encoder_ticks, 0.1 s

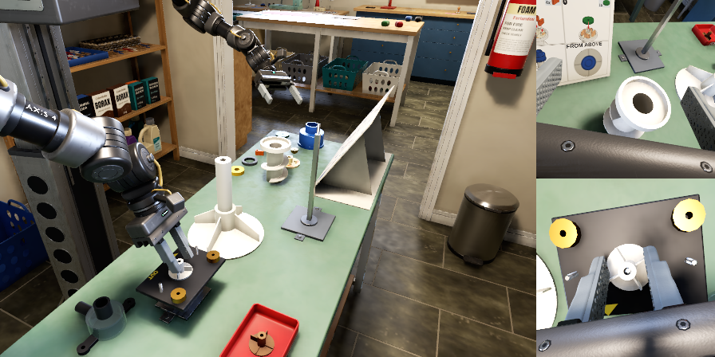R joints 41 57 -94 104 -21 -49 -61, 415 -385 852, 40 -9 -91, -22 -98 0, 33. L joints 23 50 -48 90 -23 11 -128, 549 246 985, 53 -74 -41, -76 -63 17, 110. Torso joints 940. Base. Camera 649 -891 1356, -11 86 -51, 99 14 2
2510,2701,977,3226,1814,1490,1350,33,2311,2615,1502,3069,1787,2175,590,110,940,0,0,2048

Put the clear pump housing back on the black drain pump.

2509,2700,976,3224,1812,1491,1350,33,2311,2614,1502,3068,1787,2175,589,110,940,0,0,2048
